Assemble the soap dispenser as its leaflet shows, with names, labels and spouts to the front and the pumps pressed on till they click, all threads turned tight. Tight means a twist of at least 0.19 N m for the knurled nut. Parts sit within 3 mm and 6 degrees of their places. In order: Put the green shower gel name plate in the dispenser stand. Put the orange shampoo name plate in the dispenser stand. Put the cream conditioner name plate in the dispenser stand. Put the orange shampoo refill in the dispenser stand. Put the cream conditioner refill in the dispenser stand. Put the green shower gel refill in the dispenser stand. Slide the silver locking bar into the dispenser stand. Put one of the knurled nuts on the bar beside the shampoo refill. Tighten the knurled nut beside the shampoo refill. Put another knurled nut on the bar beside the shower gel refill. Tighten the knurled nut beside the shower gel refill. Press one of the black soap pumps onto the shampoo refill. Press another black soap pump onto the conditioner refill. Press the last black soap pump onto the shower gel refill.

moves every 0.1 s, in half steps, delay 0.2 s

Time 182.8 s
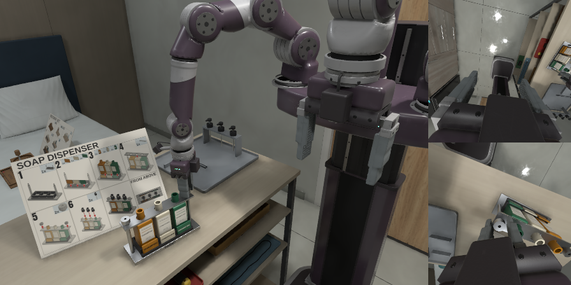C527 R473639440500600500481500402029e493515448 L545558345500600500429500570094e594468381

hold
R502498499500508500500
R502498499500546500500
R502498499500588500500
R502498499500608500500
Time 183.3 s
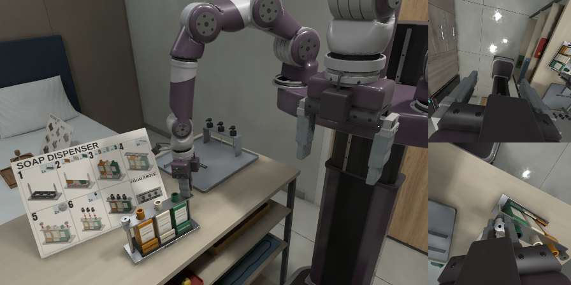C527 R474639440500600500479500402022e493515448 L545558345500600500429500570094e594468381

R502498499500612500500
R502498499501612502500
R502498499501612502500
R502498499500612500500
R502498499500612500500
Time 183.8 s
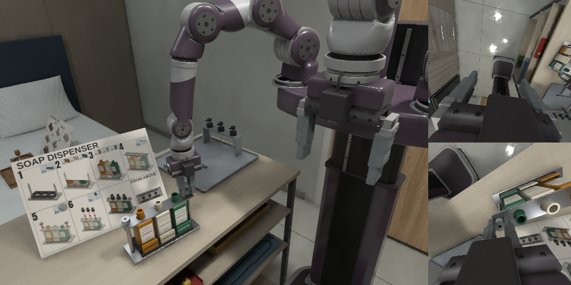C527 R474639440500600500403500474022e493515448 L544558345500600500429500570094e594468381

R502498499500612500500
R502498499500614500500
R502498499500612500500
R502498499500612500500
R502498499500612500500
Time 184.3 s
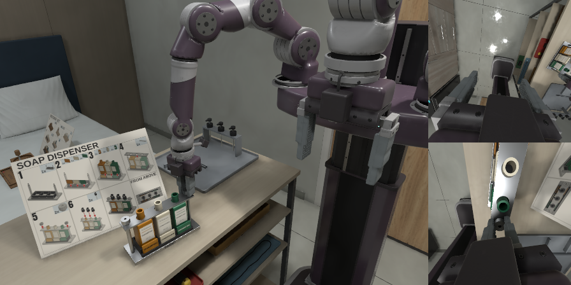C527 R474639440499600500428500570022e493515448 L545558345500600500429500570094e594468381

R502498499500612500500
R502498499500612500500
R502498499500614500500
R502498499500614500500
R502498499500612500500
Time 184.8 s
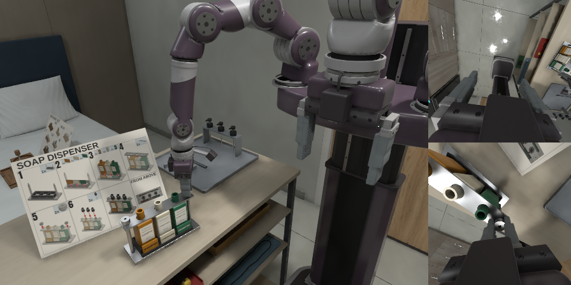C527 R474639440499600500513500599022e493515448 L545558345500600500429500570094e594468381

R502498499500612500500
R502498499500612500500
R502498499500612500500
R502498499500612500500
R502498499500612500500
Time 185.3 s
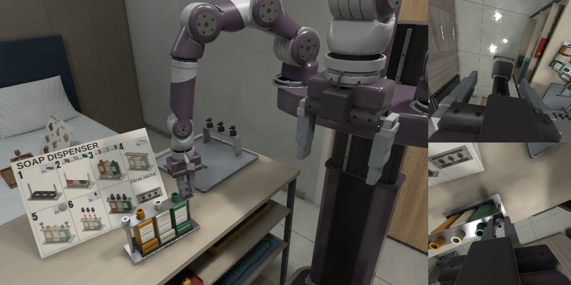C527 R474639440499600500595501530022e493515448 L545558345500600500429500570094e594468381

R502498499500614500500
R502498499500614500500
R502498499500608500500
R502498499500580500500
R502498499500548500500
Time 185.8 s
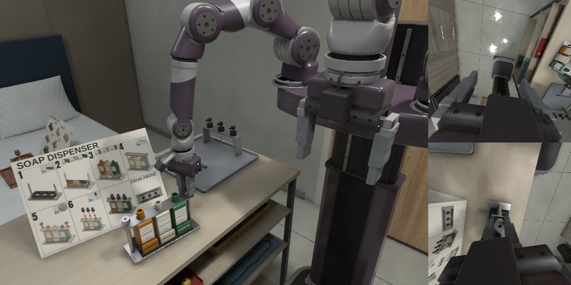C527 R474639440500600500581500441022e493516448 L545558345500600500429500570094e594468381

R502498499500522500500
hold
hold
R502498499500500500510
R502498499500500500509
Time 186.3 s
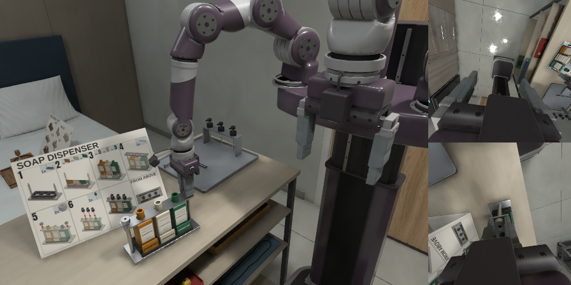C527 R474639440500600500559500419022e493516448 L545558345500600500429500570094e594468381

hold
hold
R505498502500492500500
R503498501500454500500
R503498501500412500500
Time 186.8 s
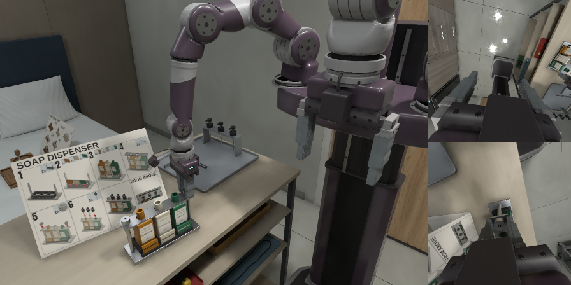C527 R473639440500600500559500419031e493516448 L544558345500600500429500570094e594468381

R502498499500392500500
R503498501500388500500
R503496501500388500500
R503496501500388500500
R502498499500386500500
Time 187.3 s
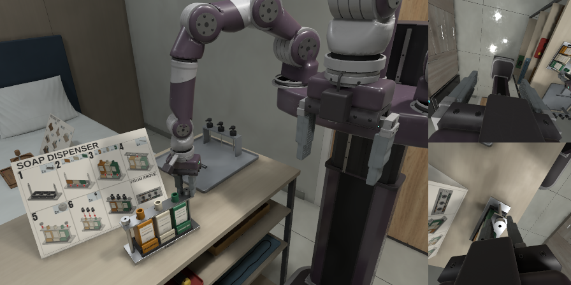C527 R473639440500600500599500489031e493516448 L544558345500600500429500570094e594468381

R502498499500386500500
R503498501500388500500
R503498501500390500500
R503498501500388500500
R502498499500388500500
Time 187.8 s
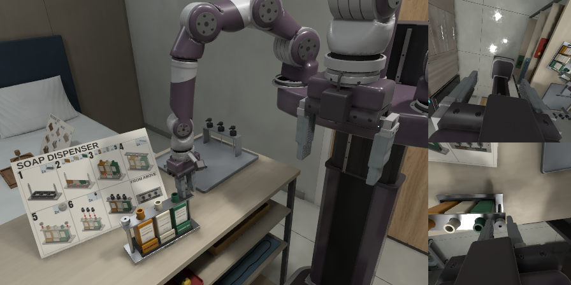C527 R473639440499600500560501580031e493515448 L544558345500600500429500570094e594468381

R502498499500388500500
R503498501500388500500
R503498501500388500500
R503498501500388500500
R503496501500388500500
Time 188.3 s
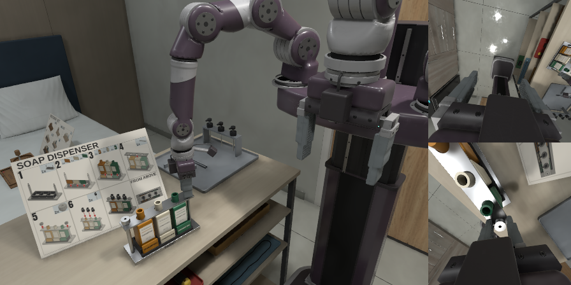C527 R473639440499600499453500588031e493515448 L544558345500600500429500570094e594468381

R502496499500386500500
R502498499501386502500
R503498501501388502500
R503498501500388500500
R504498501500388500500
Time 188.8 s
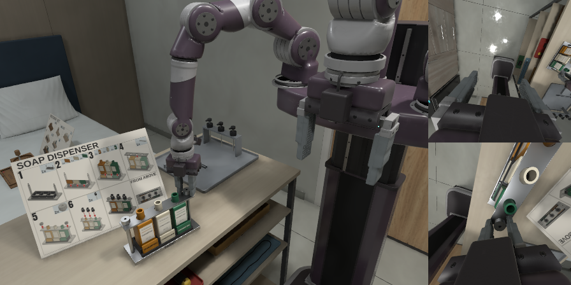C527 R473639440499600499400499504031e493515448 L544558345500600500429500570094e594468381

R503498501500388500500
R502498499500388500500
R502498499500388500500
R504498501500394500500
R503498501500420500500
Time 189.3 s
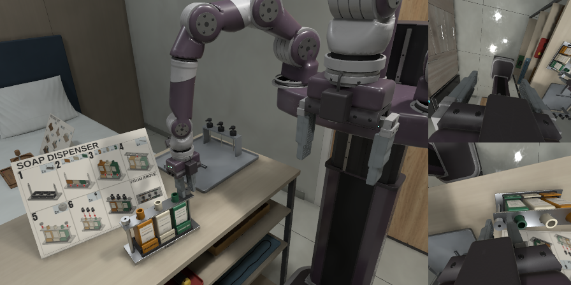C527 R473639440500600500437500422031e493515448 L544558345500600500429500570094e594468381

R503498501500452500469
R503498501499478503500
hold
hold
R502498499500508500500
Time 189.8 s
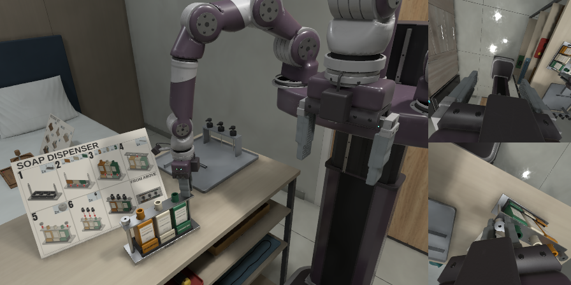C527 R474639440500600500484500401022e494515448 L544558345500600500429500570094e594468381

R502498499500548500500
R502498499500590500500
R502498499500612500500
R502498499500614500500
R502498499500616500500
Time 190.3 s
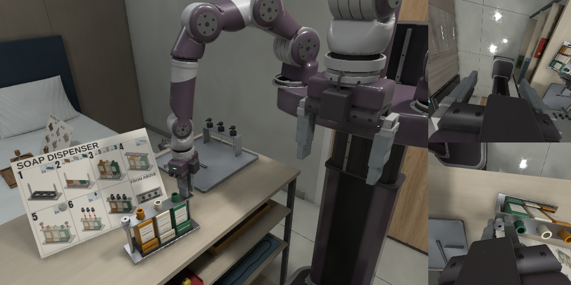C527 R474639440500600500435500424022e494516448 L545558345500600500429500570094e594468381

R502498499500616500500
R502498499500616500500
R502498499500616500500
R502498499500616500500e492498496 Le500500500
R502498499500616500500
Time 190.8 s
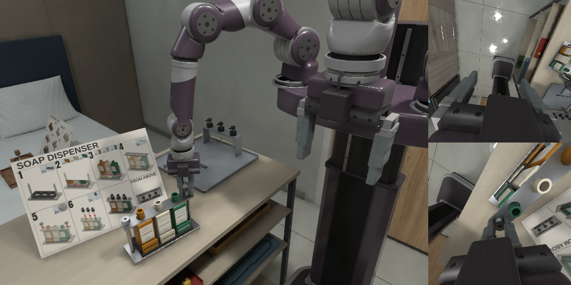C527 R474639440500600500400500509022e493516448 L545558345500600500429500570094e594468381

R502498499500616500500
R502498499500616500500
R502498499500616500500
R502498499500616500500
R502498499500616500500
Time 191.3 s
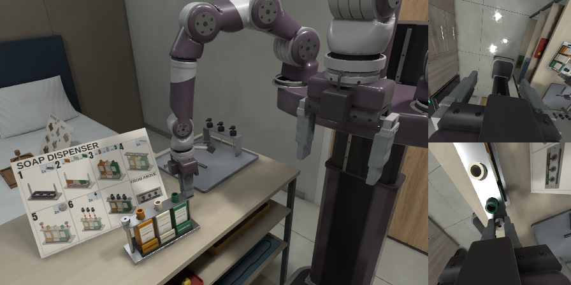C527 R474639440499600500469500595022e493515448 L545558345500600500429500570094e594468381

R502498499500616500500
R502498499500616500500
R502498499500616500500
R502498499500616500500
R502498499500618500500
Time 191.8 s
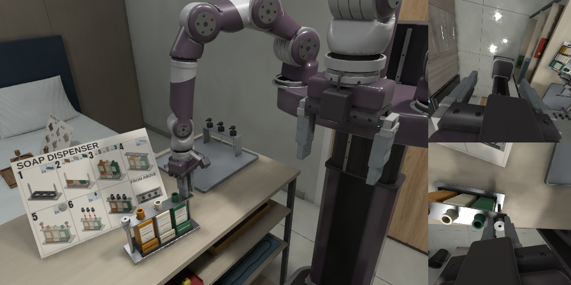C527 R474639440499600500568500574022e493515448 L545558345500600500429500570094e594468381

R502498499500618500500
R502498499500612500500
R502498499500584500500
R502498499500552500500
R502498499500526500500
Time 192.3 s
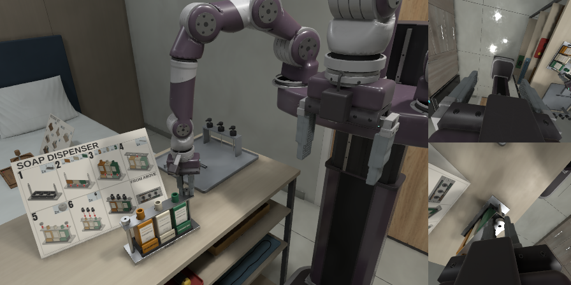C527 R474639440500600500599500487022e493515448 L545558345500600500429500570094e593468381

hold
hold
R502498499500524500500
R502498499500542500500
R502498499500534500500
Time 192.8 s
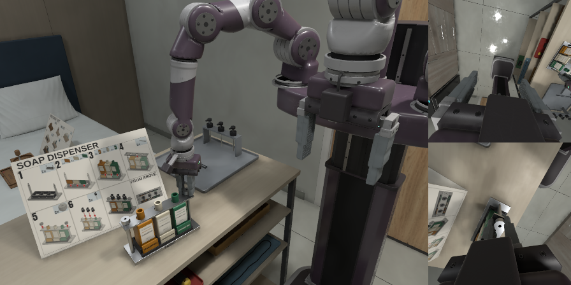C527 R474639440500600500596500471022e493516448 L545558345500600500429500570094e593468381

hold
hold
hold
R503498501500504500510
hold
hold
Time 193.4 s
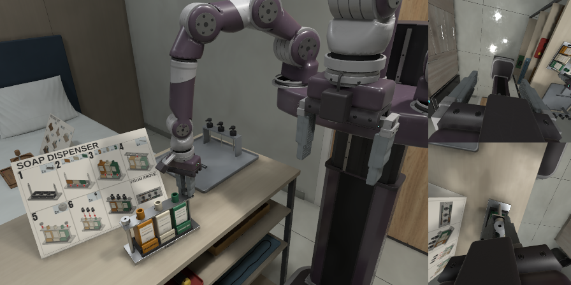C527 R473639440500600500591500458023e493516448 L545558345500600500429500570094e594468381

hold
hold
hold
R502472499
R503446503500500500509
R508440516
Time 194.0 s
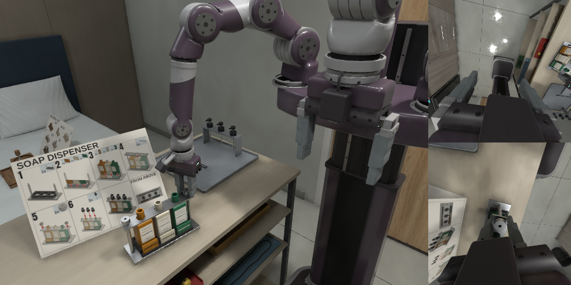C527 R474639440500600500590500456033e493514448 L544558345500600500429500570094e594468381

R517448534500502500500
R527466565500506500500
R538482595500508500500
R545492615500508500500
R551494624500510500500
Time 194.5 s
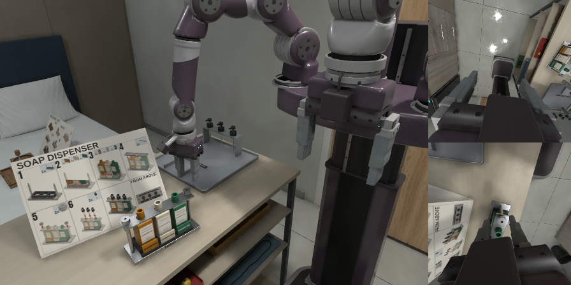C527 R477627450499600500589500454042e496502458 L545558344500600500429500570094e594468381

R552494628499510498500
R552494628499510498500e530494608 Le501500497
R551494626499510498500e549496608 Le501500497
R551492626500510500500e555496606
R550492629498510501500e560498604 Le500500500
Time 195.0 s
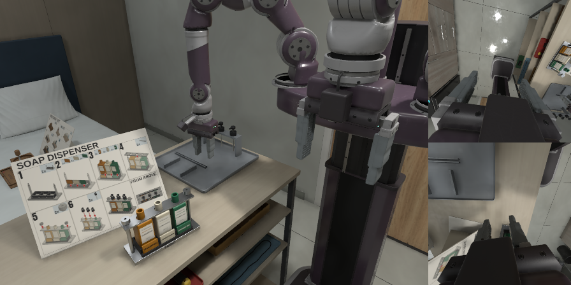C527 R488626480500600500585500447042e498500479 L544558345500600500429500570094e593468381

R549492627498510501500
R548492629500510500500
R554494629502510499500
R554496629502510499500
R552494628502510499500
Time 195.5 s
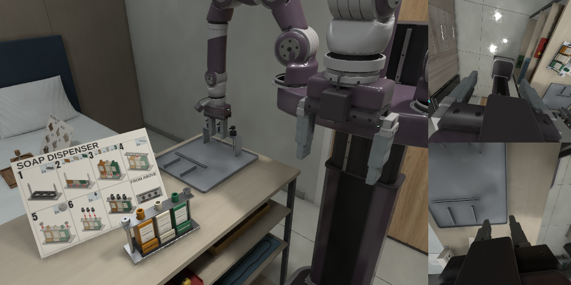C527 R500624514499600499580500440042e514499505 L545558345500600500429500570094e593468381

R551494624502510499500
R548496617501510497500
R540506594503508497500
R529516568504506499500
R516526539
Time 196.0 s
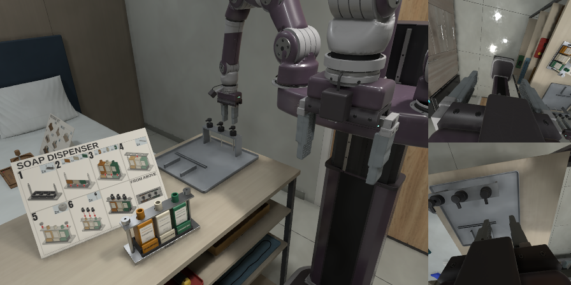C527 R513623546499600498574500433042e528502525 L545558345500600500429500570094e593468381

R508532516
R504522505
L501500497
hold
hold
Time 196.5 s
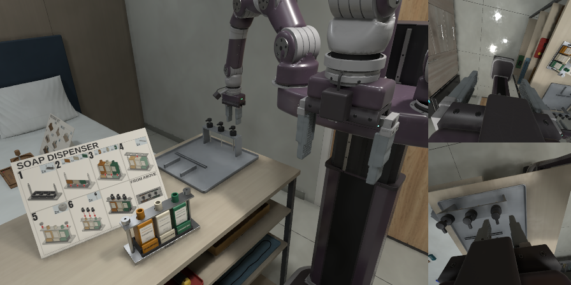C527 R517630556500600499572500431042e530509531 L545558345500600500429500570094e593468381

hold
hold
hold
R499500498
hold
hold
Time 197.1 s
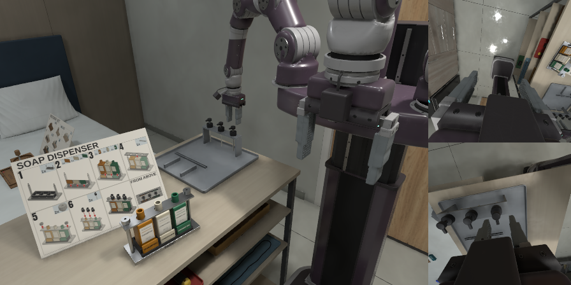C527 R517630556500600500572500431042e530509531 L545558345500600500429500570094e593468381

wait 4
R501498508
R499496515502500499500
R500498513
hold
hold
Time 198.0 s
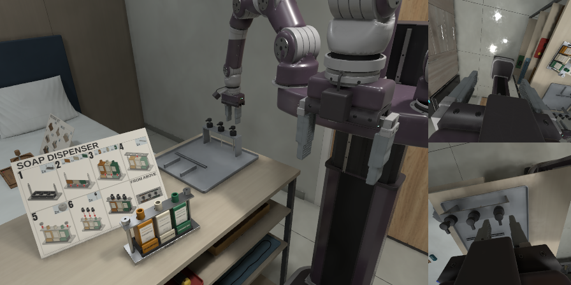C527 R516629559500600500572500431042e530509532 L545558345500600500429500570094e593468381

hold
hold
hold
R501498497
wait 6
R501516497
R501536497
R502544499
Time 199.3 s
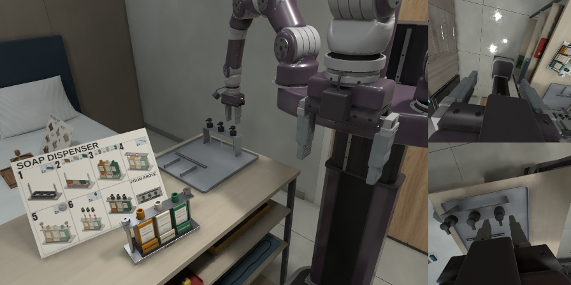C527 R516630559500600501572500431042e530511532 L545558345500600500429500570094e593468381

R502540499
R502530499
R501520497
hold
R502500499
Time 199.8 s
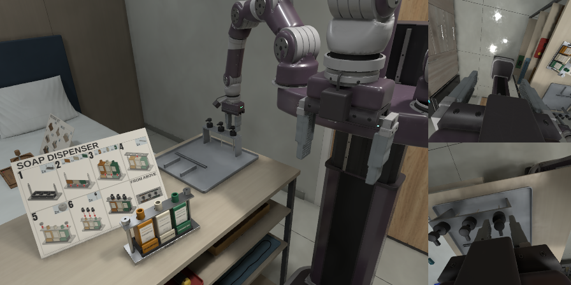C527 R516640559500600500572500431042e529518534 L544558345500600500429500570094e593468381

hold
R502498499500500500460
R502498499500500500460
R502498499500500500467
hold
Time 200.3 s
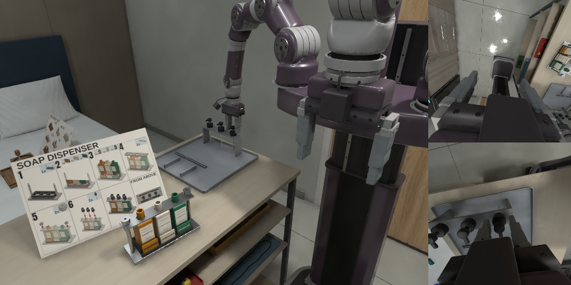C527 R516641558500600500572500431033e529519534 L545558345500600500429500570094e593468381

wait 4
R502474499
R502448499
R502428499
R501418497500500500500
R499412498
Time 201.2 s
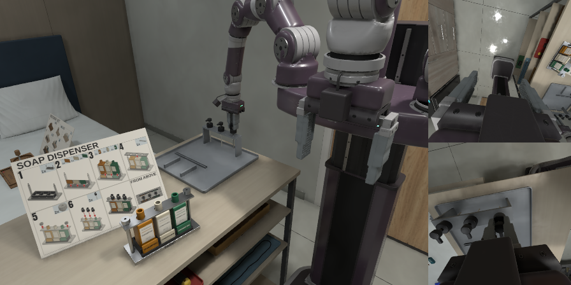C527 R516634559500600501572501431020e530511532 L544558345500600499429500570094e593468381

R497416492
R490432478497494499500
R479452459497486499500
R464470430500478500500
R451482405500474500500
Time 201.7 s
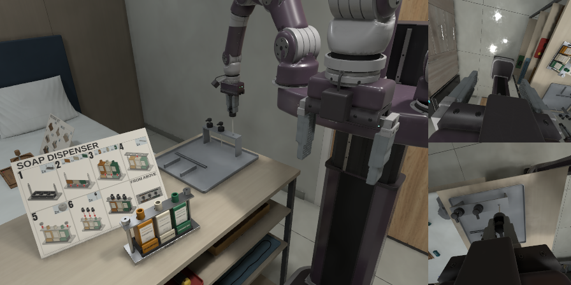C527 R515614555500600501574501433020e531495524 L545558345500600500429500570094e593468381

R445486388498470501500
R441488383498466501500
R441488383498466501500
R441488383496466501500
R443488382496466501500
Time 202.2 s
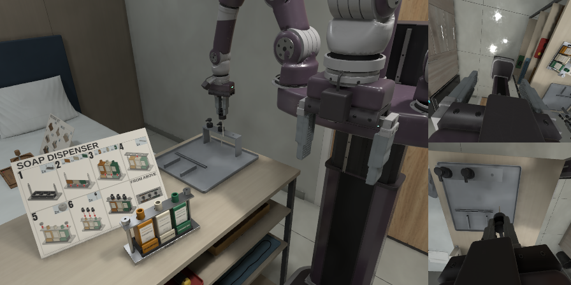C527 R501610529500600502589501455020e521489507 L544558345500600500429500570094e593468381

R443488382496468501500
R441488383496468501500
R441488383496466501500
R441488383498466501500
R441486383498466501500
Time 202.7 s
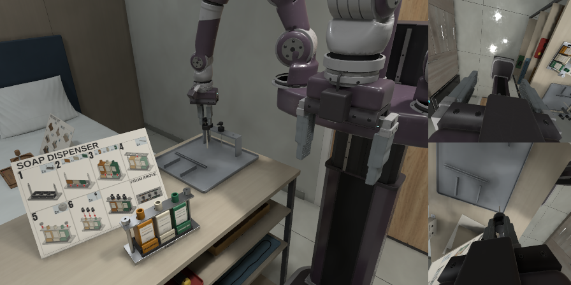C527 R487607502500600501598500480020e513487491 L544558345500600499429500570094e593468381

R441486383496466501500
R441488383496466501500
R441488383498466501500
R441488383498468501500
R439488382496466501500
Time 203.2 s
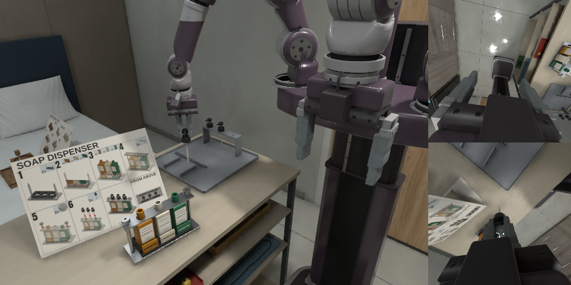C527 R471604471500600501599500511020e507488471 L544558345500600500429500570094e593468381

R439488382496466501500
R441486383498466501500
R442488385498468501500
R444488390498470501500
R449492399496472501500
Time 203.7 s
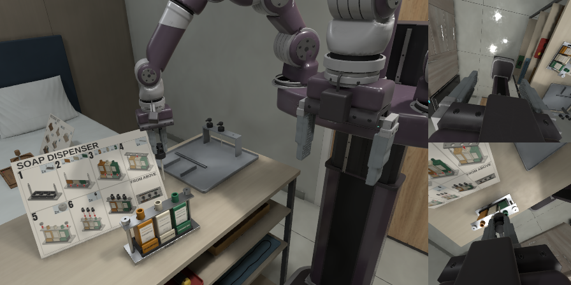C527 R453601437500600501590499543020e499496451 L544558345500600500429500570094e593468381

R461502420497476503500
R474514444499482503500
R487524469
R495530487498496501500
R501520496
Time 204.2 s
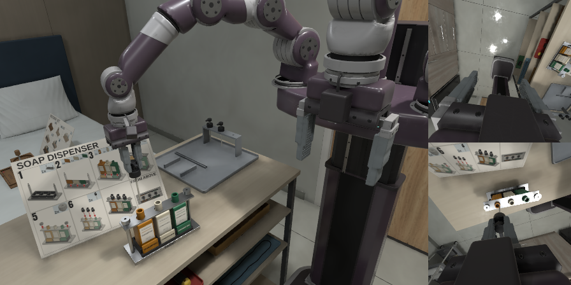C527 R443602416500600501579500561020e495508441 L544558344500600500429500570094e594468381

hold
hold
R503498501
hold
hold
hold
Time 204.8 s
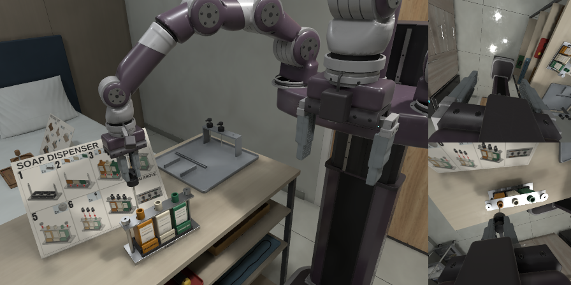C527 R442606415500600500579501562020e494510441 L544558345500600500429500570094e594468381

R503496503
hold
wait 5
R507512502
R511528500
R511542500
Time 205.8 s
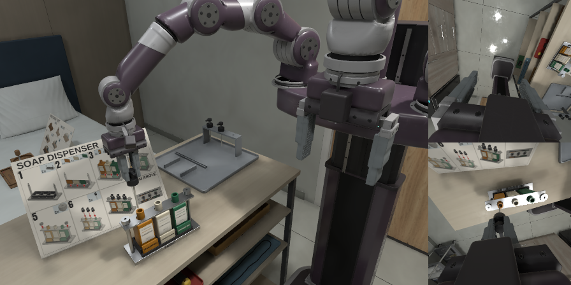C527 R442606415500600500579500562020e494510441 L544558345500600500429500570094e594468381

R504548501
R503560501
R503566501
R503556501
R503540501
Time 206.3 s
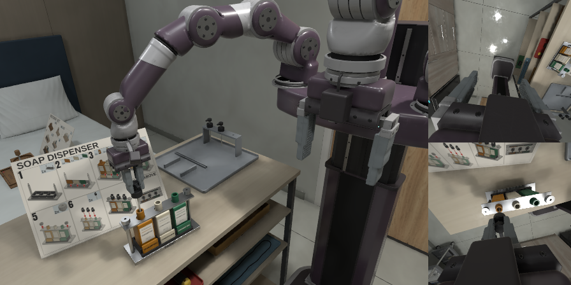C527 R443620415500600500579500562020e492521439 L544558345500600500429500570094e594468381

R503526501
R504520501
R504516501
R503514501
hold
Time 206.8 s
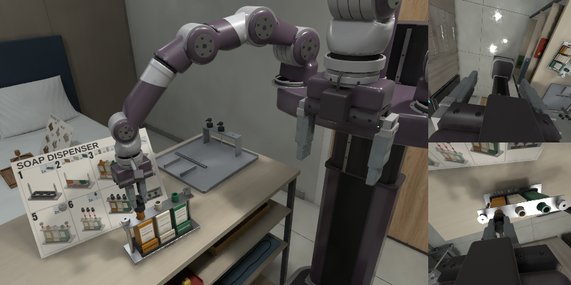C527 R443629415500600500579500562020e491527439 L544558345500600500429500570094e594468381

hold
hold
hold
R503498501
R503488501
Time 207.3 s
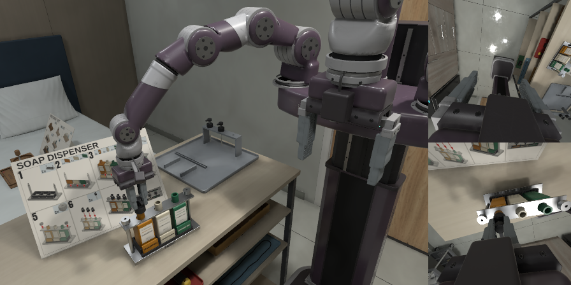C527 R443630415499600500579501562020e491528439 L545558344500600500429500570094e593468381

R503486501
hold
hold
hold
hold
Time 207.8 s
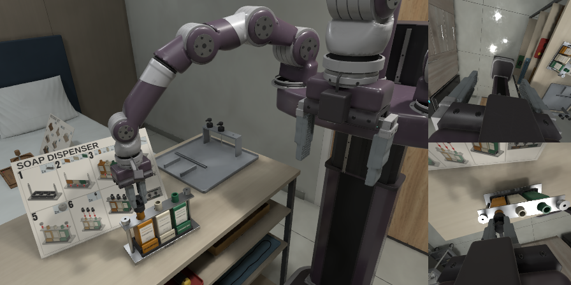C527 R443628415500600500579501562020e491526439 L544558345500600500429500570094e594468381

R502498499
hold
hold
hold
R502502499
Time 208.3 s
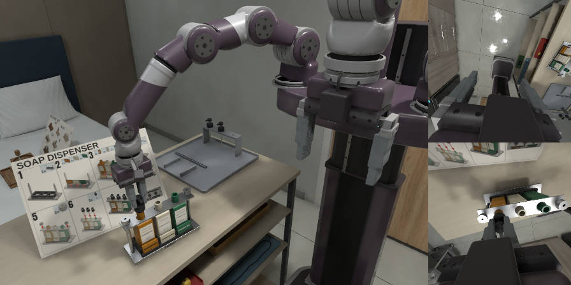C527 R443628415500600500579500562020e491526439 L544558345500600500429500570094e594468381

R500508500500502500500
R502512499
R502510499
hold
R503500501
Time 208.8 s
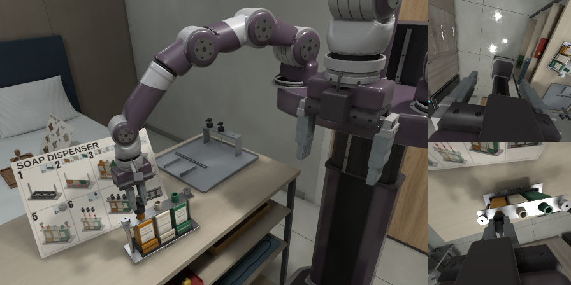C527 R443631415500600500579500561020e491529439 L544558345500600500429500570094e594468381

hold
hold
R502502499
R502508499
R503512501
R503512501
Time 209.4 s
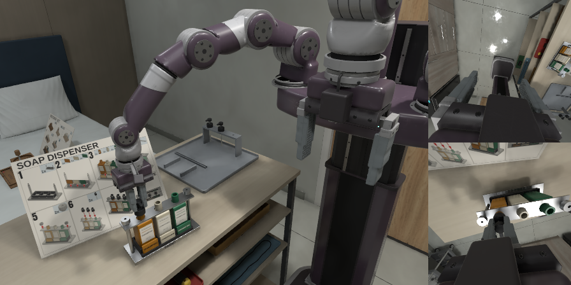C527 R443632415500600500579500561020e490530439 L544558345500600500429500570094e594468381

R503516501
R503522501
hold
hold
hold
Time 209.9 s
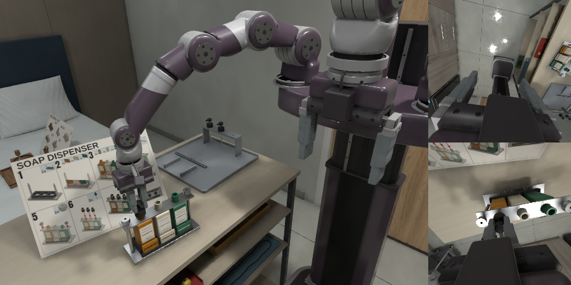C527 R443633415499600500579501561020e490531439 L545558345500600500429500570094e593468381

R503512501
R503504501
R503498501
R503492501
R503490501
hold
